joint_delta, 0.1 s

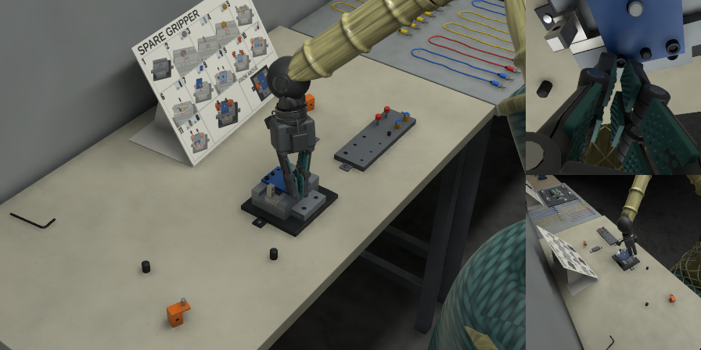R joints 136 30 17 103 -31 -57 50, 688 -280 86, -25 16 -96, -53 -85 0, 8. Torso joints 612. Base. Camera -110 747 1164, 51 -59 -63, -75 -66 0

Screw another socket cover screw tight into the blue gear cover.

R499502501499500498497515 B500500500
